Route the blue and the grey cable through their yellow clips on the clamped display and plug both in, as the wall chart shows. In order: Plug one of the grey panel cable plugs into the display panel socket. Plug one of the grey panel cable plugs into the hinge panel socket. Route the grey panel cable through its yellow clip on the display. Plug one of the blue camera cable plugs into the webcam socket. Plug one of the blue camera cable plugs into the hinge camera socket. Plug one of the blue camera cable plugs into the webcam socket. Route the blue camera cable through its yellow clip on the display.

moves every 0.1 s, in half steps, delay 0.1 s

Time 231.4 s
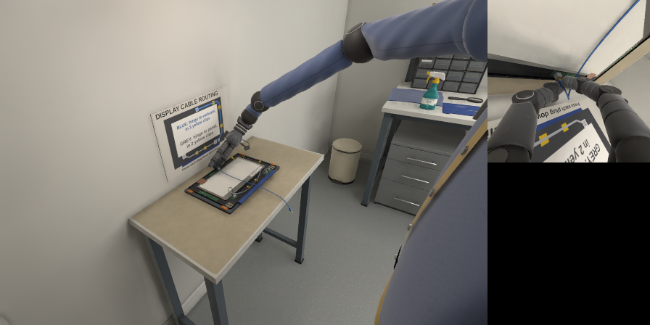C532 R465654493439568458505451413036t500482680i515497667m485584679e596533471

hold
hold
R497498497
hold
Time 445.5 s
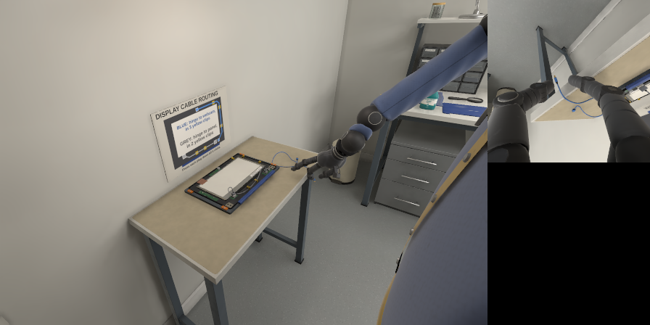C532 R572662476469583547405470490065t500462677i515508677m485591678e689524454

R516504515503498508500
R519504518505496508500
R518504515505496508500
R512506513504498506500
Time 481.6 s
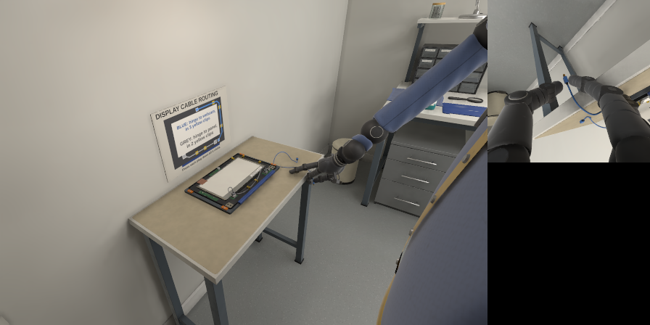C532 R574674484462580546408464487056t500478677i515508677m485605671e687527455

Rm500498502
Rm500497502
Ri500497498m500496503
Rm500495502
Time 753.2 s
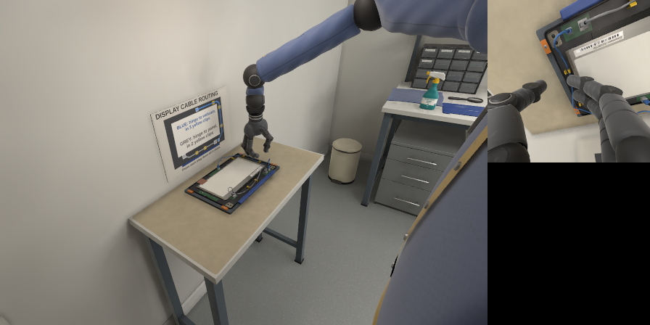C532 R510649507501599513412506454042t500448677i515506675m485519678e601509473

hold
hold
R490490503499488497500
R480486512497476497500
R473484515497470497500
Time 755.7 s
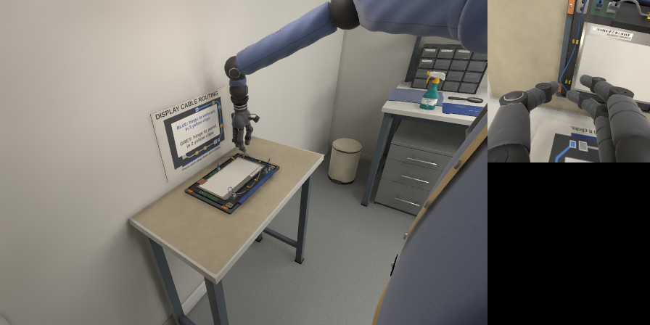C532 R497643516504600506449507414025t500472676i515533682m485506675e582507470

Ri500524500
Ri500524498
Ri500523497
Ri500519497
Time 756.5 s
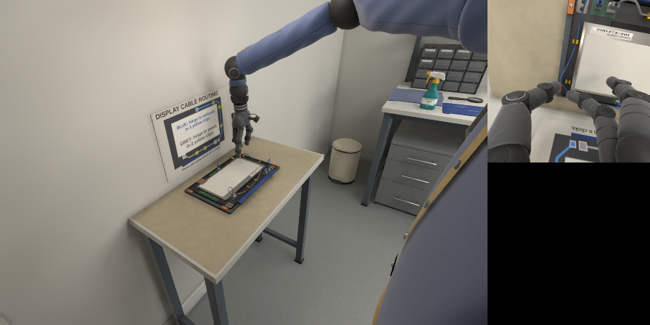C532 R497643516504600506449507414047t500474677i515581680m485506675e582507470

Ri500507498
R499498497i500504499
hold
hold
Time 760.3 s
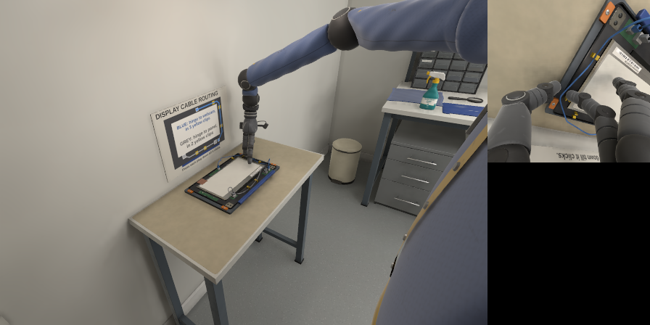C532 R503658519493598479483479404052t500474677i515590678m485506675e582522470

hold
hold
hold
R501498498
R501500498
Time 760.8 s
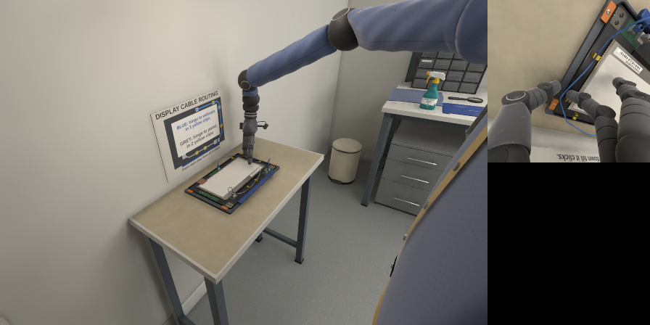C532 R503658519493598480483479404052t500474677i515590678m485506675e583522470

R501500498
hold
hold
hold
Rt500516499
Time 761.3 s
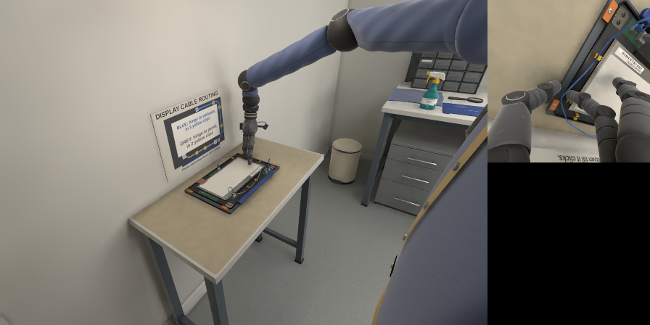C532 R503659519493598479483479404052t500474677i515590678m485506675e582523470

hold
Rt500515499
Rt500518496
Rt500521494
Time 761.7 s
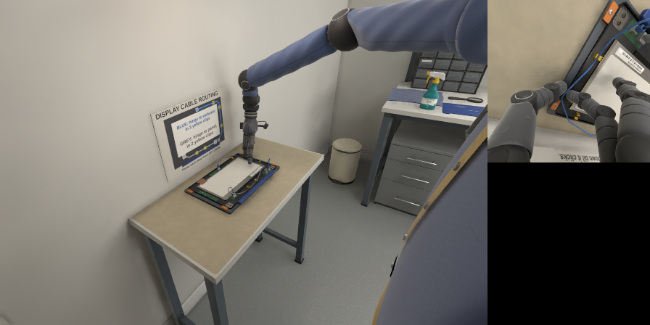C532 R503658520493598480483479404040t500486677i515590678m485506675e582522470

R497500490498500499500t500523492
Rt500524489m500498500
Rt500523486m500495499
R498500484t500521485m500491497
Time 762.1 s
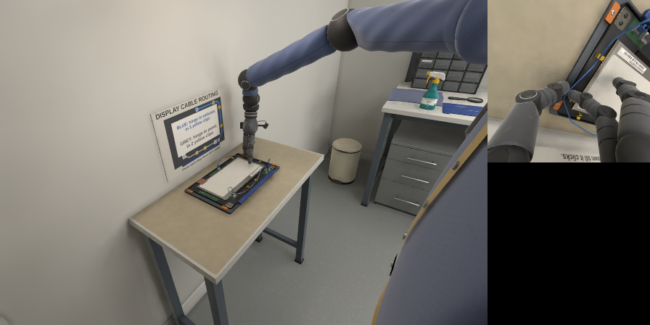C532 R503658521494598480482480404037t500490678i515590678m485510677e582522470

Rt500517487m500488496
Rt500517487m500485494
Rt500518487m500484493
hold
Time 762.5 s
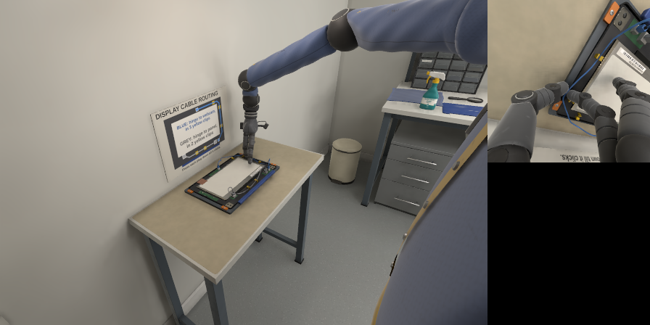C532 R503659520494598480482479404039t500488675i515590678m485507676e582523470

R498496493
R500496496
R500496496
hold
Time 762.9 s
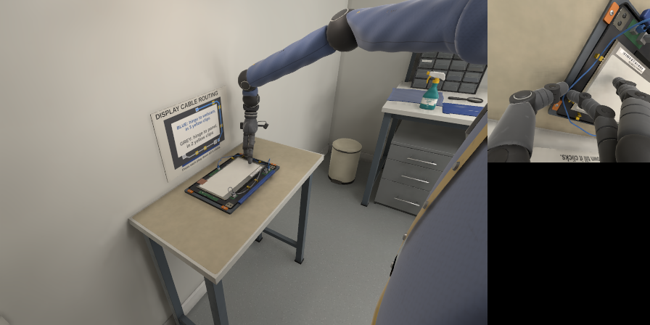C532 R503658520494598479482479404039t500488674i515590678m485507677e582523470

hold
Rt500491508m500501499
Rm500503499
Rm500502499
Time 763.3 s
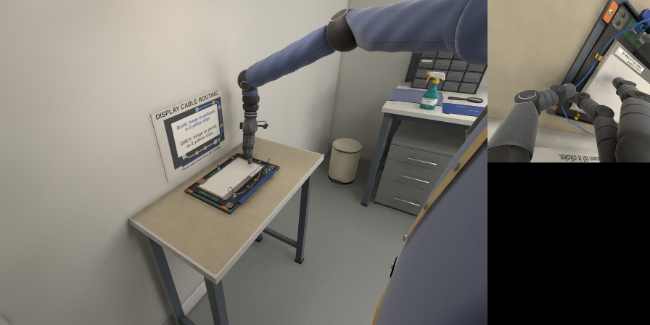C532 R503658520494598479483478404025t500500669i515590678m485505676e581523469

R501496496m500501499
hold
hold
R501494496m500499499
hold
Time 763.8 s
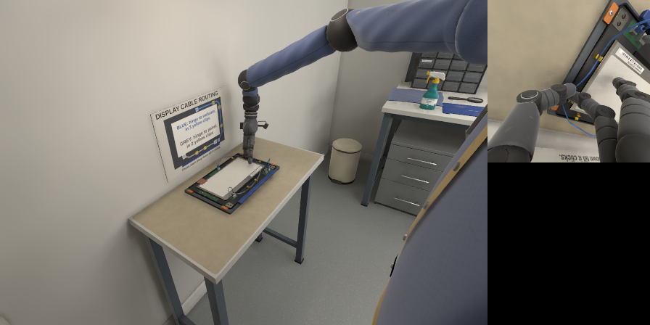C532 R503658520494598479483478404025t500501669i515590678m485507676e582523469

R501496496
hold
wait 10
R498494493503500497500
R495492490505500493500
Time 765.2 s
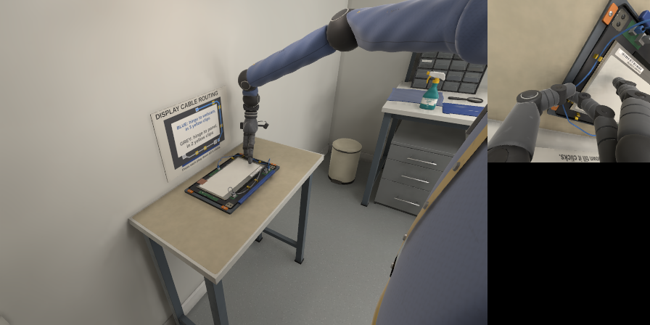C532 R503658520494598479482478404025t500501670i515590678m485506676e582523470

R495494490504500495500m500500499
hold
hold
R501496496
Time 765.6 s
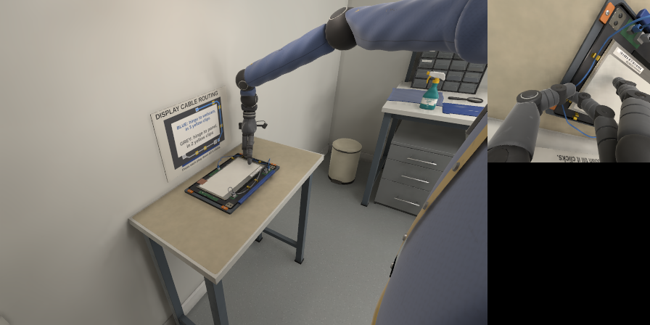C532 R503658519496598481482481403025t500501670i515590678m485506676e581522469

hold
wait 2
Rt500479506
hold
Rt500479505
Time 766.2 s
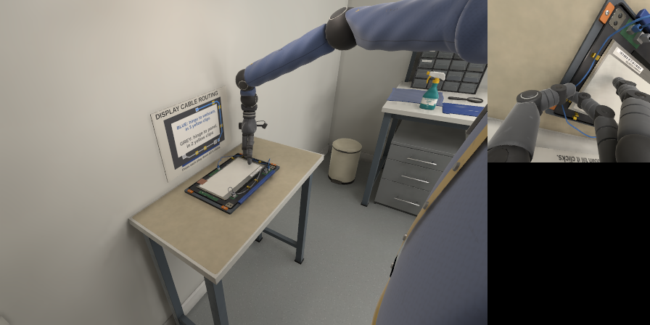C532 R503658519496598481482481403028t500498671i515590678m485506676e581522469

Rt500480502
Rt500479502
Rt500479501
Rt500486500
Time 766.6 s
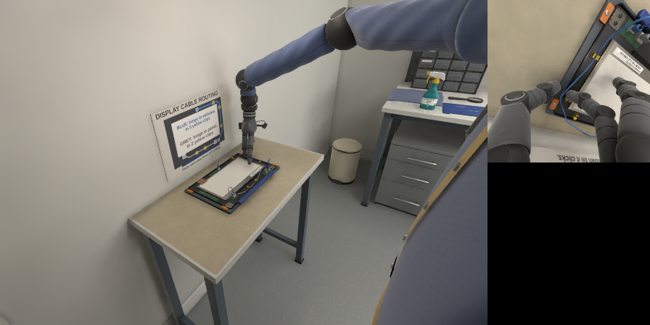C532 R503658519496598481482481403056t500470677i515590678m485506675e581522469

Rt500494500
hold
Rt500501500
hold
R501496496501500498500
R499498497505500491500
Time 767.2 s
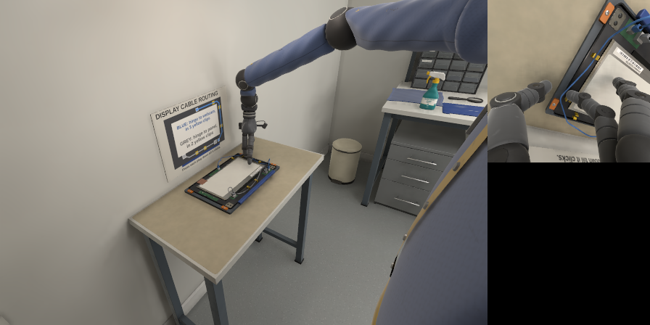C532 R503658519496598481482481403068t500458677i515590678m485506675e581522469

R496498499511498487500
R497498497509498488500
R501496496504500495500
hold
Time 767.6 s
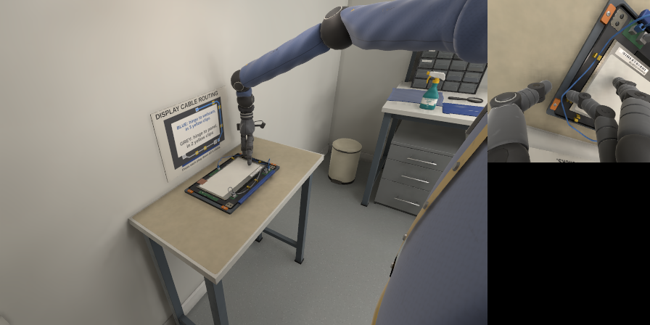C532 R502658519503599486482487403068t500458677i515590678m485506675e576521468

hold
hold
hold
hold
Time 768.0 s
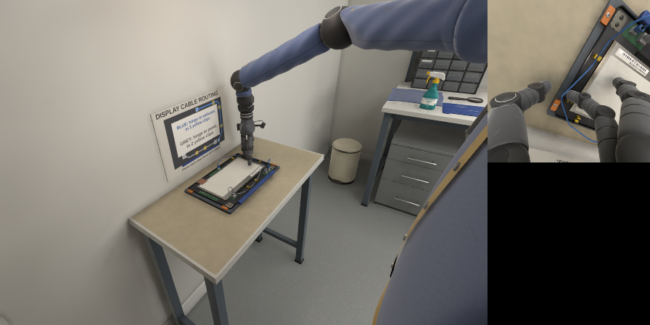C532 R503658519503599486481487403068t500458677i515590678m485506675e576521468

R500498496
R500498496
hold
hold
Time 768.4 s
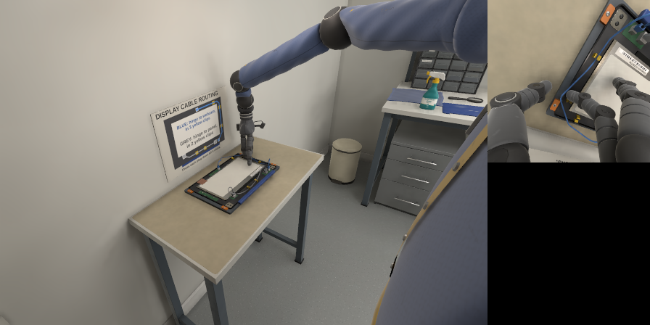C532 R502658519503599486481487403068t500458677i515590678m485506675e576521468

Rt500519500
hold
Rt500519500
hold
hold
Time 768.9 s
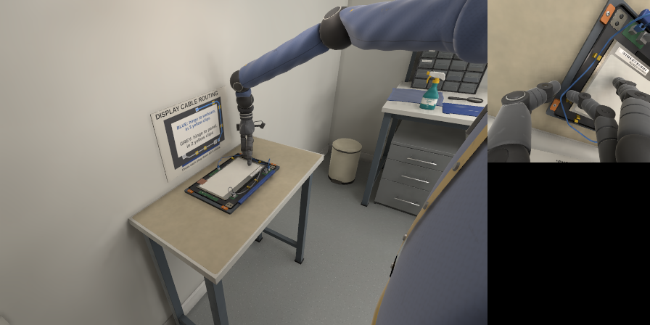C532 R502658519503599486481487403049t500477677i515590678m485506675e576521468

hold
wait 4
Rt500511499
hold
hold
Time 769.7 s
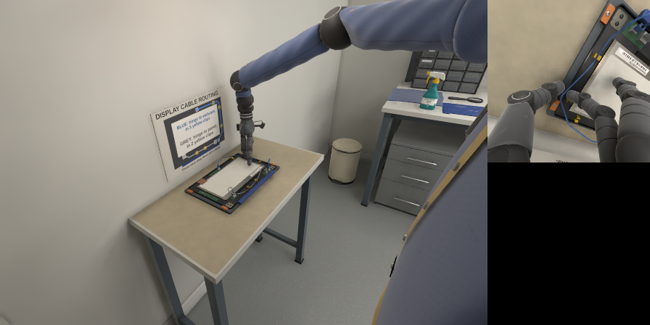C532 R503658519503599487481487403041t500485677i515590678m485506675e576521468

Rt500509498
Rt500511496
Rt500514494
Rt500516492
Rt500518490m500498500
Rt500519488m500497499
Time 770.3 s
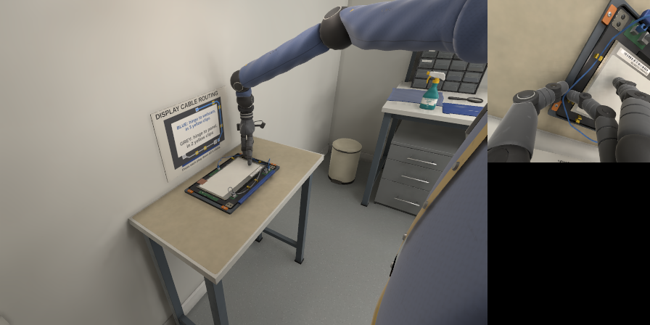C532 R503658520503599487481488403038t500488677i515590678m485507676e576521468

R497496490t500519488m500495499
Rt500519488m500493498
Rt500519489m500490497
Rt500500501m500494498
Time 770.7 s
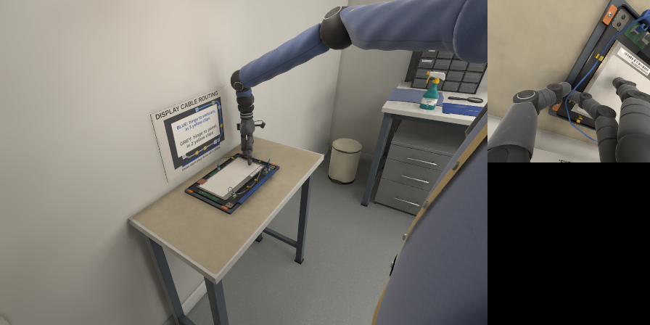C532 R503658519503599487481488403026t500500669i515590678m485507676e576521468

Rt500490507m500498499
R503498499t500488507m500499499
R504498500t500490506m500500499
hold
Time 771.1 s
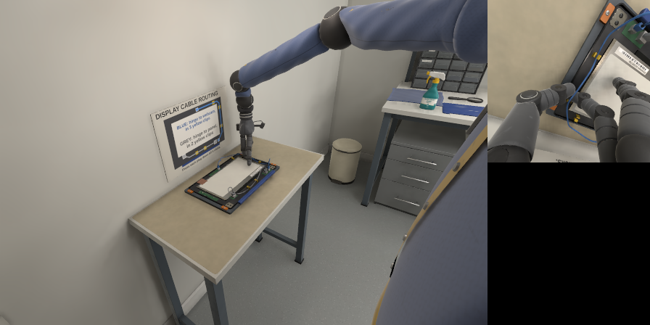C532 R502658519503599486481487403026t500499670i515590678m485506676e576521468

Rt500491505
hold
hold
R501492498t500497502
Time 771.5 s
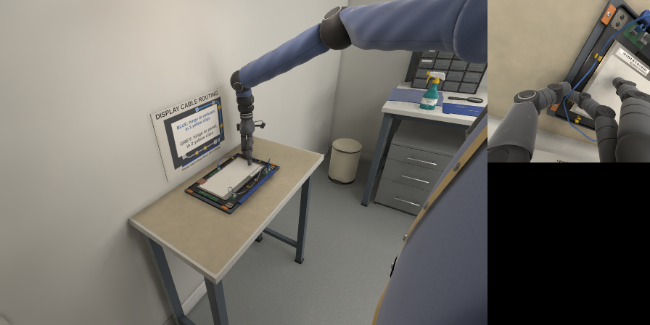C532 R503658519503599486481487403034t500492675i515590678m485507675e576521468

R501488498t500495502
R501486496t500497501
R500484496t500499500
R500484496t500502499
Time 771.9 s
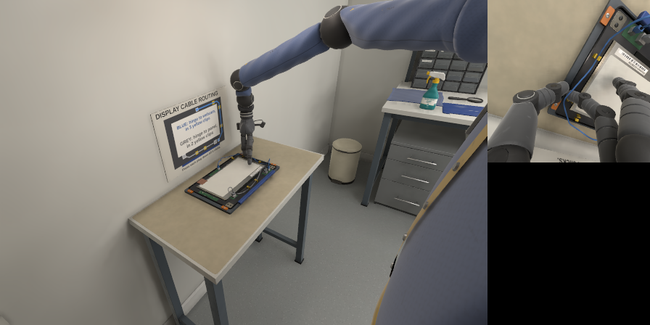C532 R503657519503599486481487403038t500488676i515590678m485506675e576520468

R499484497
hold
hold
R501496496
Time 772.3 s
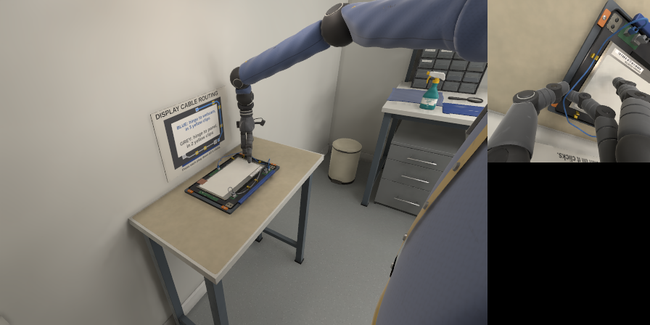C532 R503655519503599486481487403036t500490676i515590678m485506675e577519468

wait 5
R500496496
hold
hold
hold
R495494496501496498500
R490494498503490497500
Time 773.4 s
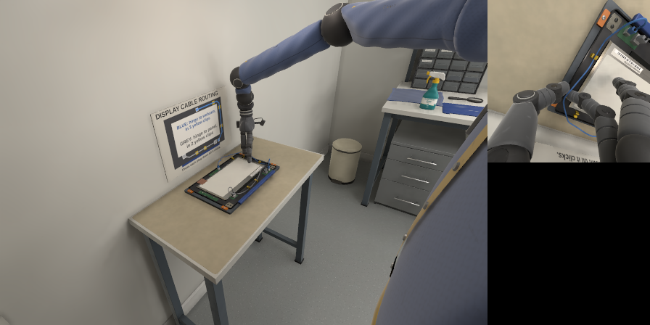C532 R503655519503599486481487403036t500490675i515590678m485506675e577519468

R485492499504488495500
R490494498504488495500
R489494496503488497500e466518489
R493494497503490497500e472522489
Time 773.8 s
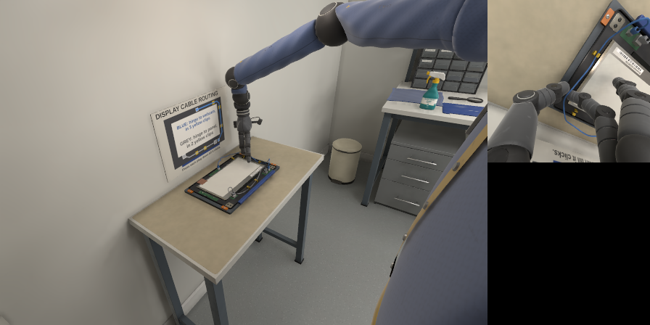C532 R500654520507599489490490401036t500490675i515590678m485506675e570518466

R496496499
R497496497503498499500
hold
hold
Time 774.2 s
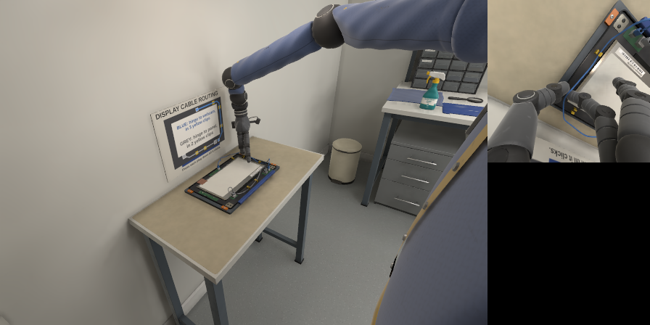C532 R499654520509599490493491401036t500490675i515590678m485506675e569519466

hold
R501492496499496497500
R500488496500492496500
R497484492500492494500
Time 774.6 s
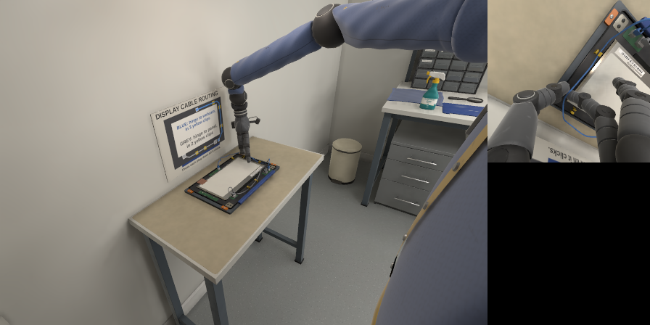C532 R499654520509599491494491401036t500490675i515590678m485506675e569519466

R498484493500492494500
R500486494500492494500
R501488492498492493500
R499486491498490493500
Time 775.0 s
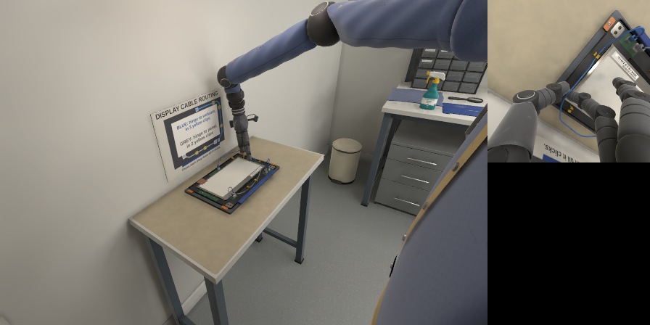C532 R499651519515599491500491400036t500490675i515590678m485506675e563517463

R498486493500492494500
R500490496
R500494496501498498500
R501496496
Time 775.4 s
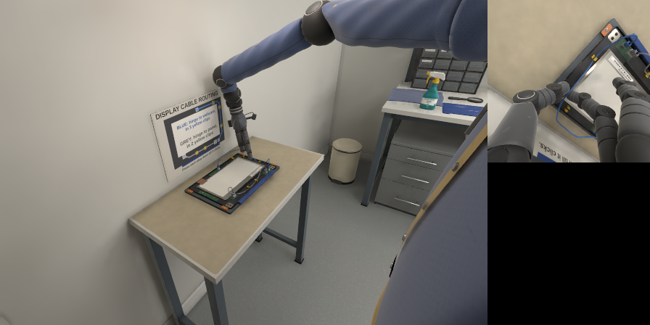C532 R498649518518598491504490401036t500490675i515590678m485506675e560517462

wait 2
Ri500497500
Ri500481505
Ri500476506
Ri500476505
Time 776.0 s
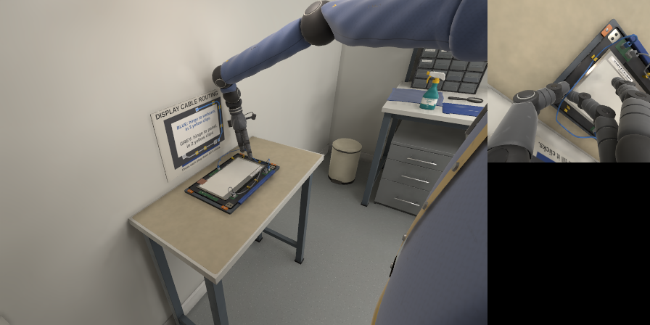C532 R498649518518598491505490401033t500490675i515585679m485506675e560517462

Ri500476503
Ri500476502
Ri500476500
Ri500476499
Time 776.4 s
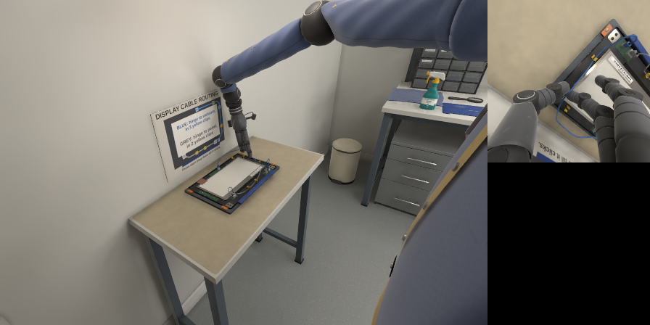C532 R498649518518598491505490401018t500490675i515555685m485506675e560517462

Ri500478497
Ri500483497
Ri500488496
Ri500491496
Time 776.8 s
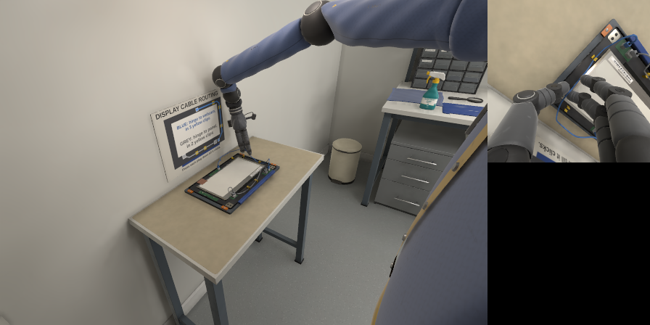C532 R498649518518598491505490401005t500490675i515528683m485506675e560517462

Ri500494496
hold
hold
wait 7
R501498496506500507500
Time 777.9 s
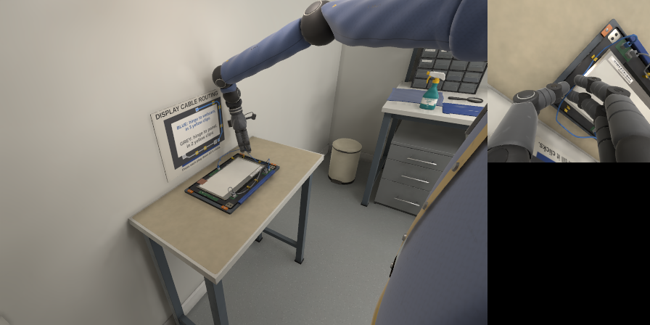C532 R498649518518598491505490401000t500490675i515519678m485506675e560517462

R502500494511498515500
R504500495514498518500
R502500494514498518500
R499502497512498518500
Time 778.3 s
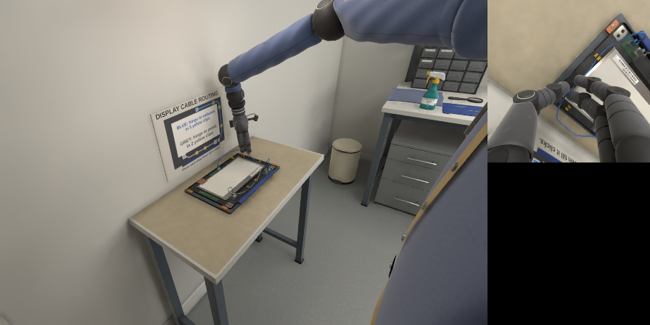C532 R498650518509600500507499400000t500490675i515519678m485506675e575513468

R494504498509498514500
R494504500508498512500
R491504501508498512500
R493504502506498511500
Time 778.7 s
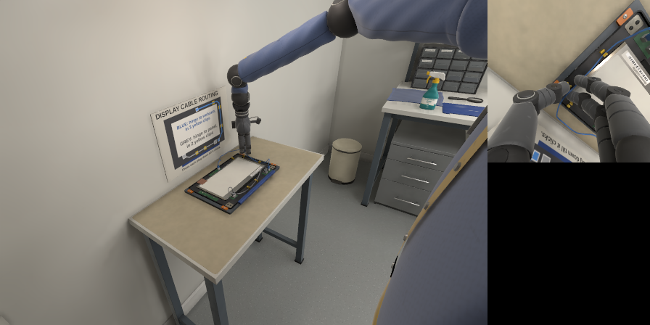C532 R497651519501600506508506400000t500490675i515519678m485506675e582513470

R493504502505498508500
R493504502504498506500
R493504502504498506500
R496506500504498506500
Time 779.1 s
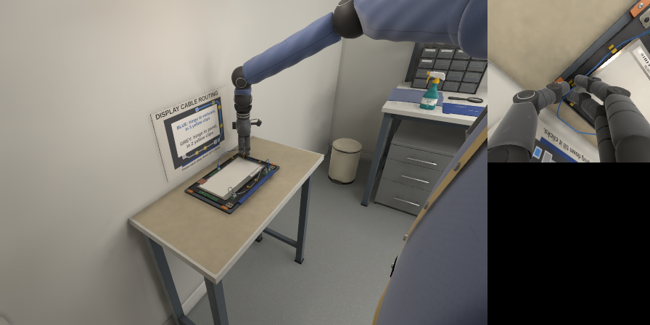C532 R495653520495599510509511401000t500490675i515519678m485506675e586514471

R496504500
R497502501501498503500
hold
R501496498
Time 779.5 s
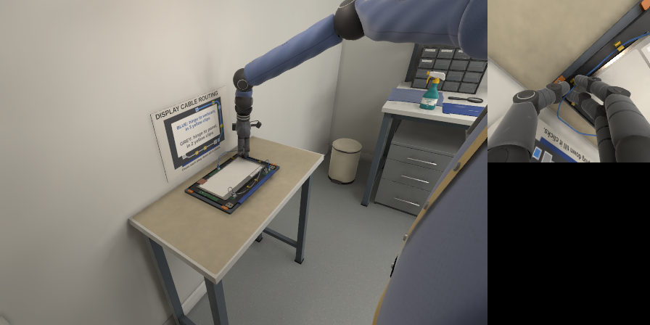C532 R494655521492599512510512401000t500490675i515519678m485506675e587515471

hold
hold
hold
R501498496497508497500
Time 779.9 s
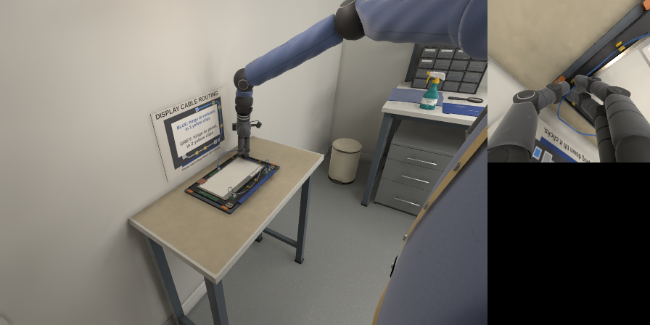C532 R494655521492599512510513401000t500490675i515519678m485506675e587515471

R503498499493514495500
R503500499495520496500
R503500499498522499500
R503502497499516497500
